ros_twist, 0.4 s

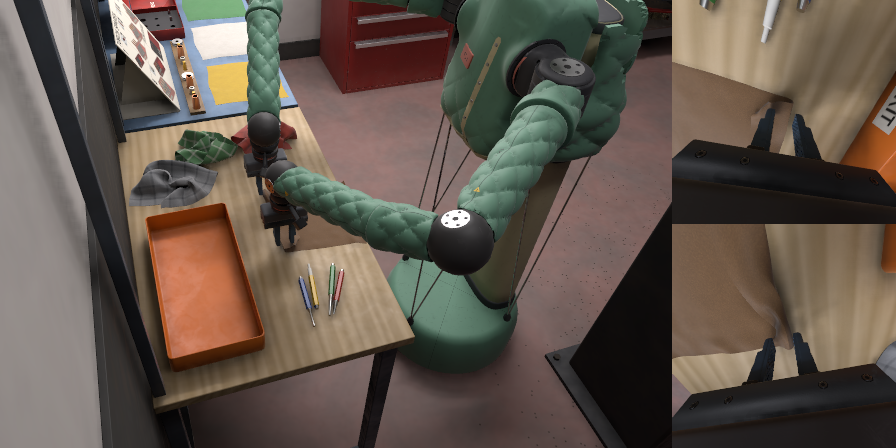R 721 -30 880, 0 0 -100, 100 0 0, 26. L 720 169 879, 0 1 -100, 100 0 0, 26. Base. Camera 966 1176 2011, -25 -65 -72, -95 31 5

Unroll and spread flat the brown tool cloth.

right_twist: {linear: {x: -0.014, y: -0.024, z: 0.086}, angular: {x: 0.01, y: 0.01, z: 0.00}}
right_gripper: {position: 0.026}
left_twist: {linear: {x: -0.014, y: 0.008, z: 0.088}, angular: {x: -0.02, y: 0.00, z: 0.02}}
left_gripper: {position: 0.026}
cmd_vel: {linear: {x: 0.000, y: 0.000}, angular: {z: 0.000}}
